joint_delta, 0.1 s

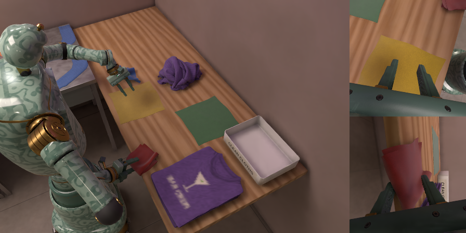R joints 38 58 -114 121 -35 -82 48, 314 -208 811, 87 25 -43, 41 13 90, 53. L joints 43 50 -50 121 86 -80 -6, 437 142 941, 27 -48 -84, -96 -14 -22, 38. Torso joints 357. Base. Camera 207 -928 1984, 27 59 -77, 89 -45 -3

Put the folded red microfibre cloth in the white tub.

R508498496498505501501500 L499500500500499501499500 B500500500
